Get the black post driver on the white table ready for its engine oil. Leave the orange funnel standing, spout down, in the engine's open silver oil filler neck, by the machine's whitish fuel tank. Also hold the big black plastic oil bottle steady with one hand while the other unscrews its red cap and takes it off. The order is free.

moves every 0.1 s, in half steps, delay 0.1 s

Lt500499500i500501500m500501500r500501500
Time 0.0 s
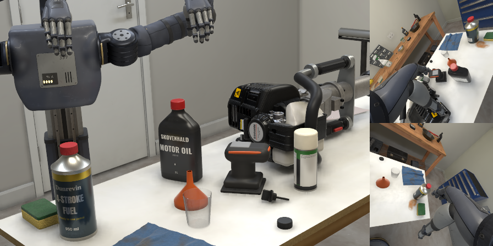C518 R419574672500600500520500402096t515488623i521606624m504606625r487607622l472604602e335543684 L508579722500600500480500598096t515512623i521394624m504394625r487393622l472396602e517576809

R502502501503506499500e503492506 L497506489t500491501i500509501m500509500r500509500l500507504
R507504504509514496500e508482514 L494518471500498500500t500489501i500513501m500512500r500512500l500509505
R513508505515522495500e517482515 L493530452499496502500t500485501i500514501m500512500r500512500l501509504
R516510505517528494500 L492536442t500487500i500512500m500512500r500512500l501510504
R518510506518532492500 L492538438499498502500t500487500i500512500m500512500r500512500l501508503
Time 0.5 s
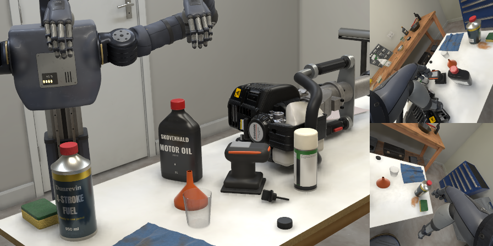C518 R421575673504600509506509401096t515488623i521606624m504606625r487607622l472604602e338540686 L506584713499600500478500598072t515497624i521411626m504408625r488407622l473406607e520577803

R517512507518532492500e525498505 L492540435501496503500t500488500i500511500m500512500r500512500l500510502
R517512507518532492500e521488512 L489540436t500494500i500505500m500510500r500506500l500506501
R516510509518530492500e521488512 L490538438499496502500t500496500i500504500m500505500r500505500
R516510509518530492500 L490536438497496501500t500501500i500501500m500500499r500504500l500504499
R513510510518532492500 L490538438499496502500t500492499i500506499m500501499
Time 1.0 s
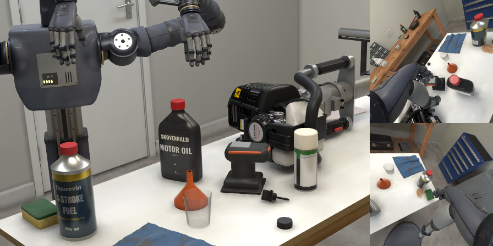C518 R427578676515596524478527406096t515488623i521606624m504606625r487607622l472604602e344539688 L504595696497600500475499597050t515486624i521421626m504421625r488420622l473416610e524576791

R514510508518532492500 L488540437499496502500t500498500i500501500m500501500l500502500
R515512506518532492500 L488542437499496502500t500491499i500505499m500503500l500501500
R517512507518530492500 L491546439t500502500i500498500m500501500
R516512509518530492500 L495546441499496502500l500501500
R515512511520530493500 L494548443m500500501
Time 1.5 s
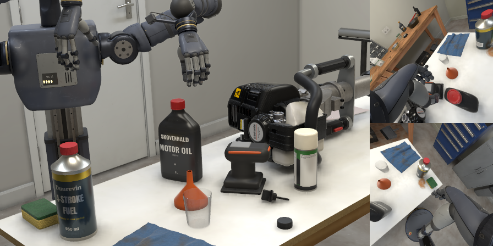C518 R431581679530589533455544422096t515488623i521606624m504606625r487607622l472604602e349541687 L502607680496600500472499596044t515482624i521423625m504422625r488422622l473420609e521561780

R515512511520532493500 L493548445497498501500
R515512511518532492500 L493550445497498501500
R516510509518532492500 L495552446499496502500
R516512509518530492500 L495554449
R516512509518530492500 L499554451
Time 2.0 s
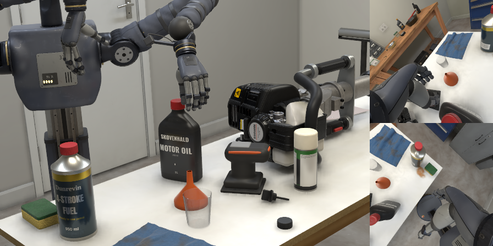C518 R436584682546581537439559447096t515488623i521606624m504606625r487607622l472604602e351544685 L500620665495600500470498595047t515484624i521422625m504422626r488422622l473420609e518554764

R515512511518532492500 L498556452497498501500
R515512511518532492500e496506495 L497556454
R515512511518530492500 L497558454
R515510511518530492500 L497558454500498500500
R515512511521530492500 L497558454
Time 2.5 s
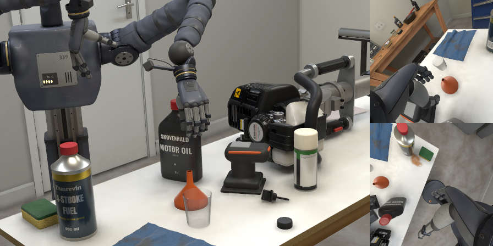C518 R441587684562571534432570477096t515488623i521606624m504606625r487607622l472604602e350547683 L500636652494600499468499595047t515484624i521422625m504422626r488422622l473420609e514555747

R515512511521532492500e493522484 L497558454499498502500
R514512508518532492500 L498552460
R513510505518530492500 L499542467
R510506503513522494500 L498524480
R503502502506510497500 L498510492
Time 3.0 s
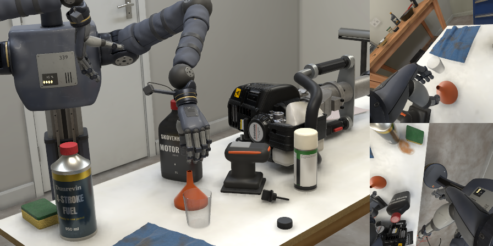C518 R445589686575561526435576508096t515488623i521606624m504606625r487607622l472604602e348551680 L499648643493600499468498595047t515484624i521422625m504422626r488422622l473420609e511560734

hold
hold
R500500500
hold
L500504500t500495500i500505500m500506499r500505500l500505500
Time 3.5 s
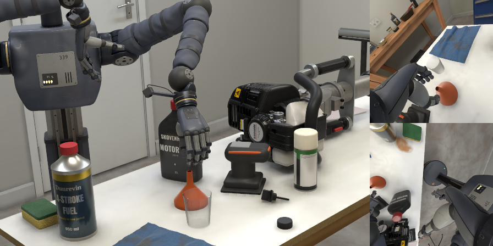C518 R445589686575561526436576509096t515488623i521606624m504606625r487607622l472604602e348551679 L499649642494600499468499595047t515484624i521422625m504422626r488422622l473420609e511560734

L500522500i500510500
L502540501i500504500r500505500
L502546501t500497500i500504500m500505500r500505500l500504500
L500540500t500497500i500502500r500505500l500505500
L498530499t500497500
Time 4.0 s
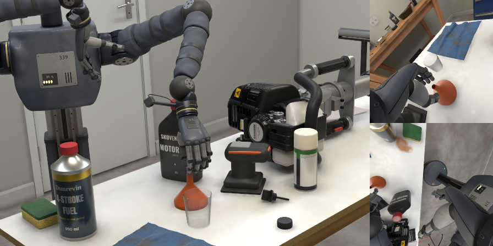C518 R445589686575561526436576509096t515488623i521606624m504606625r487607622l472604602e348551679 L499658643494600499468499595033t515478624i521430625m504430625r488429622l472427609e511564731

L498522499t500497500
Lt500497500i500501500m500501500
Lt501488498i500506499m500504499
Lt500497500i500501500m500501500
L501500503t500489498i500506499m500503500
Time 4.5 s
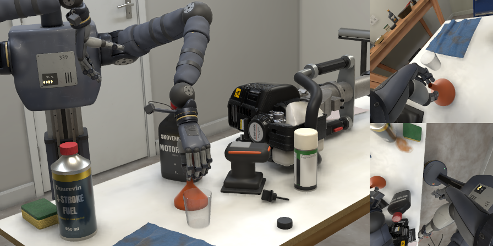C518 R445589686575561526436576509096t515488623i521606624m504606625r487607622l472604602e348551679 L499660642494600499468499595020t516469623i521435625m504434625r488431622l472429609e511566730

Lt499505501i500497501m500498501
hold
Lt499501501i500502501m500504500r500505500l500505500
hold
Li500506500r500505500l500505500
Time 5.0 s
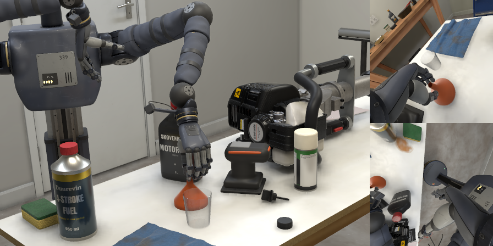C518 R445589686575561526436576509096t515488623i521606624m504606625r487607622l472604602e348551679 L499660643494600499468499595019t515470624i521436626m504436625r488435622l472433609e511566730

Lt500496500i500506500m500505500r500505500l500505500
Li500506499m500505500r500505500l500505500
Lt500497500i500506499r500505500l500505500
Lt500501500i500502500m500505500r500505500l500506500
Lt500498500i500501500m500500499r500506500l500506500
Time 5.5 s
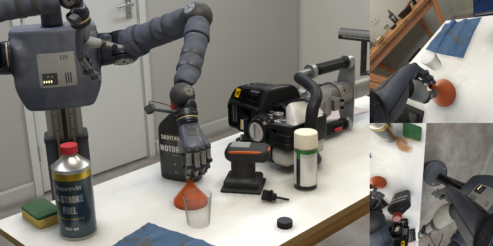C518 R445589686575561526436576509096t515488623i521606624m504606625r487607622l472604602e348551679 L499660643494600499468499595011t515468624i521442625m504442625r488442622l472440609e511566730

Lt501494498i500503499m500500499
Lt501489497i500505498m500500499
R502500501502504501500 L498492499500498500500t501492498i500504499
R506504497508514498500 L496466500499496502500m500503499r500501500l500501500
R510508494516526493500 L489434498497494505500i499505498
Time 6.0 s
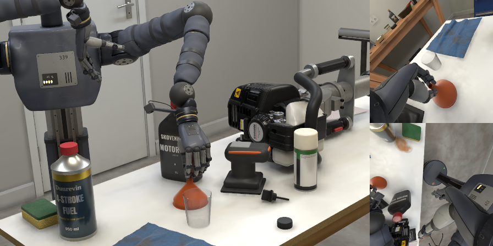C518 R446590686576560524436576514096t515488623i521606624m504606625r487607622l472604602e348552679 L499658643493600499466499594009t515466624i521442626m504441625r488446622l472445609e511564731

R511508493518532492500 L479412497495488513500i499506498m500504499r500501500l500501500
R511506493518532492500 L465402496495480520500t500493498r500501500
R513506494518530492500 L461398496493476524500
R514508492518530492500 L460400497492474525500
R515508490518532492500 L464404502491474527500
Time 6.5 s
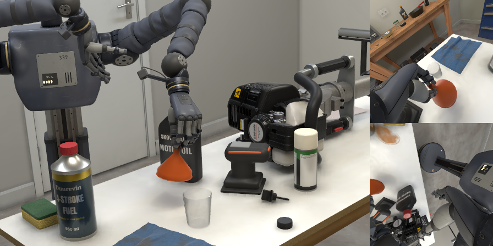C518 R450592683585551510450575543096t515488623i521606624m504606625r487607622l472604602e345555677 L490632641477597490450497587009t515466624i521443625m504442625r488448622l472446609e511555739

R513508489518532492500 L467408513491474527500t501492498
R512508491518532492500 L476414530492474525500
R514506492519532491500 L483420545492474525500t501491498
R515506495519530491500 L490426561491474527500t501491497i500506498
R516506493518530492500 L498432575491474527500t501490497i500507498
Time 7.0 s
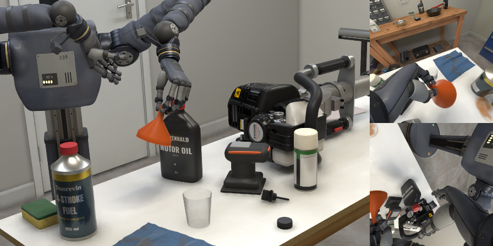C518 R454593680589544493472568568096t515488623i521606624m504606625r487607622l472604602e342558675 L483609650459587473432490573009t515466624i521442626m504442625r488448622l472446609e514550755

R516506493518530492500 L503436585492474525500m500504499
R516506493518532492500 L507440592492474525500t500490497
R514508492518532492500e494492503 L506440594494474526500
R512506491517530494500 L503442590494476526500
R512504491515524495500 L502452575494480522500
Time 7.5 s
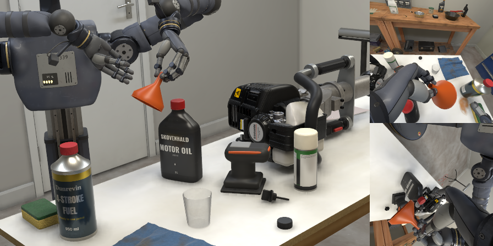C518 R458595677587542474498556583096t515488623i521606624m504606625r487607622l472604602e340557675 L484592673448573455420477556008t515465624i522443626m503442626r488448622l472446609e522564781

R510504494512518495500 L503466555495484516500
R505502496506510497500 L502482529
hold
hold
hold
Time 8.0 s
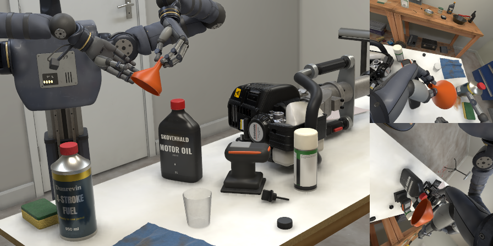C518 R459596676586541469507551586096t515488623i521606624m504606625r487607622l472604602e340556676 L484587680446568450418473550008t515465624i522443626m503442626r488448622l472446609e524573786

R528514496502504504500
R557526489505508507500
R562530485504506505500
R550524483502504501500
R525514489
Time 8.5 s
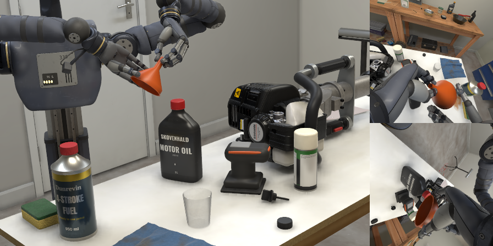C518 R471601673583545467509549587096t515488623i521606624m504606625r487607622l472604602e353559676 L484588680446568450418473550008t515465624i522443626m503442626r488448622l472446609e524572786

R505504496500500500500 Lm501505498
hold
hold
Rt500504501i500496501m500496500r500496500l500497502
Rm500495500r500495500
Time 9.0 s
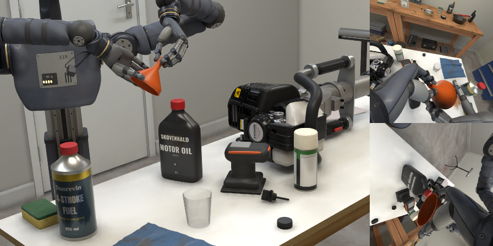C518 R471602672583545467509549587096t515489623i521605625m504606625r487606622l472604602e354560676 L484587680446568450418473551008t515465624i522443626m504442626r488448622l472446609e524572786

Ri500495501m500495500r500495500l500497502
Rt500506500i500494500m500495500r500495500l500496502
Rt500502500i500499500m500495500r500495500
Rt500506501i500498500m500499500r500495500l500496502
Rt500509502i500496501
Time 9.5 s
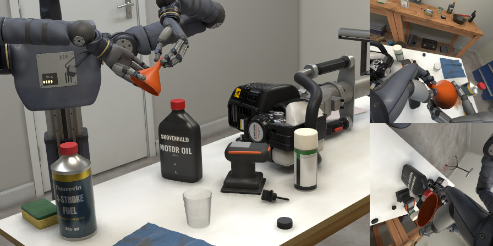C518 R471602672583545467509549587091t515493624i521601625m504598625r488597622l472598606e354560676 L484587680446568450418473551008t515465624i522443626m504442626r488448622l472446609e524572786

Rt500512503i500493502m500500501
Rm500499500
Rt500512501i500490502m500497500r500498500l501498501
Rt500511501
R499500502t499510501i499489502
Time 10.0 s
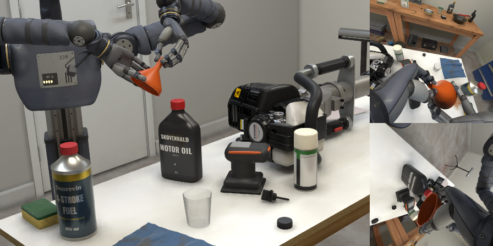C518 R471602672583545467509548587087t515497625i521601625m504597625r488595622l472595607e354560676 L484587680446568450418473551008t515465624i522444625m504442626r488448622l472446609e524572786

hold
Lt500493498i499504498m500504498
L500498500t500498499i500501499m500501499
Lt500501500i500499500m500499500r500499500l500499500
L502496501t500502500i500498500m500498500r500497500l500497500
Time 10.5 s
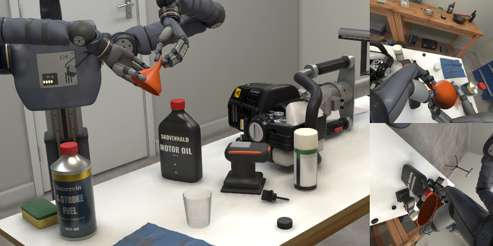C518 R471602672583545467509548587088t515496625i520600625m504596625r488594622l473595607e354560676 L484587680446568450418473551009t515467624i522443625m504442626r488448622l472445609e524572786

L502494504t500503500i500497500m500496500r500496500l500496500
L508488507t500504500i500496500m500496500r500495500l500495500
L514482513t500511500i500487500m500488500r500487500l500485500
L522470518t500519500i500480500m500481500r500476500l500478500
R500500500505504499500 L529464522503502502500t500525500i500474500m500481500r500471500l499474500
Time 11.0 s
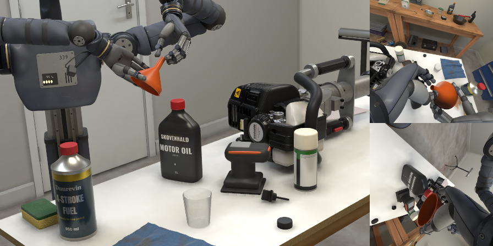C518 R471602672583545467509549587087t514496625i521600625m504596625r488594622l473595607e354560676 L487583682446568450418473551033t515477624i522430625m504429626r488433622l472430610e525575787

R500500500534520485500 L524474514510506503500t500527500i500473500m500479500r500469500l500474497
R500500500568538470500 L515492502516508505500t501524499i499473499m500474500r500475500l500479495
R497500498584546463500 L503500495512506503500t501518498i499481498m500477499r500483499l502486495
R495500497587546463500 Lr500490499l501490495
R498498499587546463500 Lt500505499r500494499
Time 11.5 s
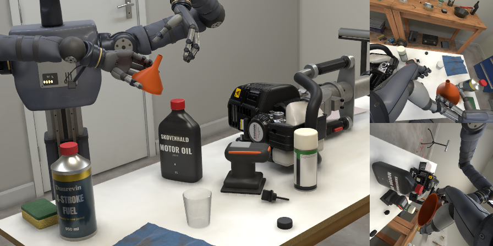C518 R471602672583545466543489590087t514496625i521600625m504596625r488594622l473595607e344574669 L490580684442570458421466552096t515510623i521397625m504396625r487397622l473400605e524572787

R501498503587548463500 L502500504r500496500
R501500503587548463500
R500500500585548462500
R499500497585548462500
R500500500587548463500t502510501
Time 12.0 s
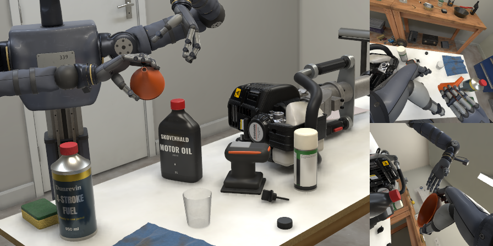C518 R471602672583545467554420527087t514496625i521600625m504596625r488594622l473595607e340605667 L491580684442570458421466552096t515512623i521398625m504394625r487393622l472396602e524572787

R501500503587548463500e548638537
R502500504584548463500
R502498504584548463500e583608560
R502498501586550464500e588564551 L497504498
R500498500587550463500e586502527 L477526484
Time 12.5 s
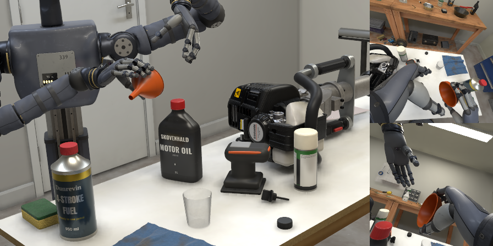C518 R471602672583546467519423440087t515496624i521600625m504596625r488594622l473595607e357634679 L491580684442570458421466552096t515512623i521398625m504394625r487393622l472396602e524572787

R500496500578546465500e577462508 L459548471
R500496500550530478500e550466501 L466538478
Rt499510501
L498500499
hold
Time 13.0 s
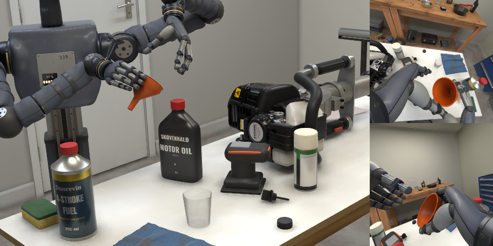C518 R471602672583545466492451413087t514496624i521600625m504596625r488594622l473595607e367629681 L485587680442570458421466552096t515512623i521398625m504394625r487393622l472396602e523568785

hold
hold
hold
R502498501t502509502i500491502
hold
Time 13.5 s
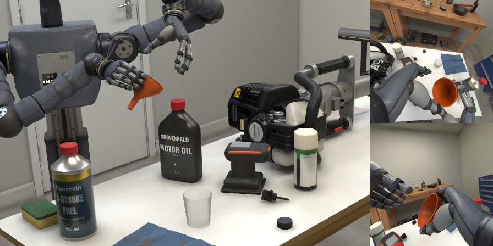C518 R471602672583545466492450414087t514496624i521600625m504596625r488594622l473595607e367628681 L485587680442570458421466552096t515512623i521398625m504394625r487393622l472396602e523568785

hold
Rt501511501
Rt500511501i500490501
hold
hold
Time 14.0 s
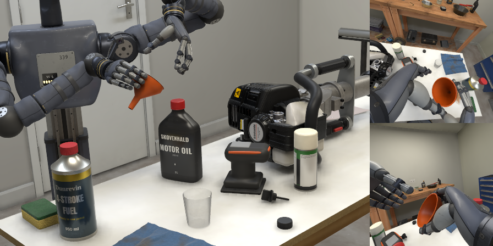C518 R472602672583545466492450414087t515496624i521599625m504596625r488594622l473595607e367628681 L485587680442570458421466552096t515512623i521398625m504394625r487393622l472396602e523568785

hold
Rt501510502i499492502
Rt501509502i499493502
Rt501508501
Rt501509501i500490502
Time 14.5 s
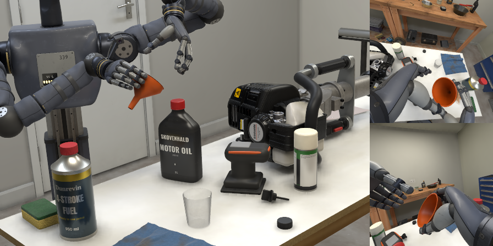C518 R472602672583545466492450414088t515496625i521601625m504596625r488594622l473595607e367628681 L485587680442570458421466552096t515512623i521398625m504394625r487393622l472396602e523568785

Rt501510501
Rt501511501i500489501m500499500r500499500
hold
hold
Rt501510502i499492502
